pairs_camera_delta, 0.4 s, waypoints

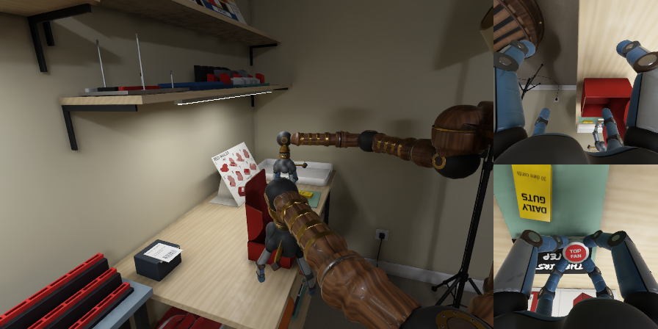R 211 137 1512, 5 96 27, -91 15 -39, 45, tips 0 -32 178, 33 0 178, 0 32 178, -32 0 178. L 135 293 827, 18 78 59, -90 38 -23, 184, tips 0 102 179, 102 0 179, 0 -101 179, -102 0 179. Base. Camera 1439, -4 -96 -29

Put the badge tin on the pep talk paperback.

R: position x=-38 y=+16 z=+24 rotation rx=+0.6 ry=-0.1 rz=+0.4 grip=-15 thumb thumb_x=+0 thumb_y=+11 thumb_z=-5 index index_x=-16 index_y=+0 index_z=-7 middle middle_x=+0 middle_y=-16 middle_z=-7 ring ring_x=+16 ring_y=+0 ring_z=-7 | L: position x=+0 y=-1 z=-1 grip=-1 thumb thumb_x=+0 thumb_y=+0 thumb_z=+0 index index_x=+0 index_y=+0 index_z=+0 middle middle_x=+0 middle_y=+0 middle_z=+0 ring ring_x=+0 ring_y=+0 ring_z=+0 | base forward=+0 left=+0 turn_left=+0.0
